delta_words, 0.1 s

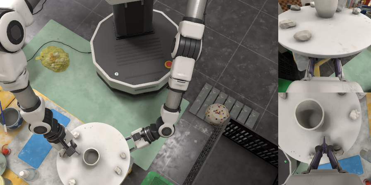R -244 976 134, 31 90 -31, -69 -1 -72, 0. L -93 1047 147, -87 31 -37, -39 0 92, 30. Camera 1073, 0 93 36, 100 1 0

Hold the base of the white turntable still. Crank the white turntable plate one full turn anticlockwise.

R left 3 down 7 near 9 tipaway 0 L left 1 down 11 away 3 tipaway 1 tipright 1
